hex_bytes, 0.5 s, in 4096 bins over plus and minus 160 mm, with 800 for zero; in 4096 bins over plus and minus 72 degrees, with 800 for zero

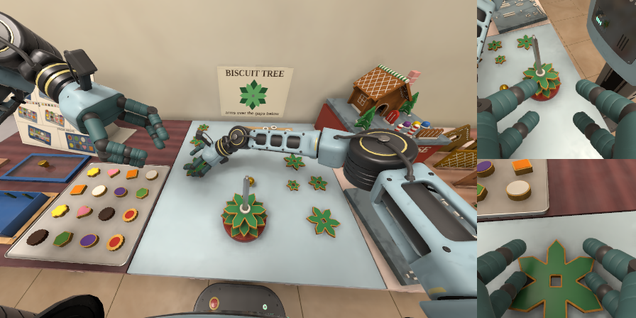R -163 433 386, -80 60 9, 12 1 99, 52, tips 19 -36 130, 19 33 131, -19 37 128, -19 -39 130. L -159 193 208, 74 60 -31, -39 0 -92, 35, tips 19 26 131, 19 -26 131, -19 -26 131, -19 25 131. Base. Head 3 47. Camera 459, 0 73 68, 100 0 0

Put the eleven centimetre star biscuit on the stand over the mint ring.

96D7DF6C68137FE7EA8408008027EF8007F47F38007FB7F38007FD7F07EC7F77F3800800800AF9800800800800800800800800800800800800800800800800800
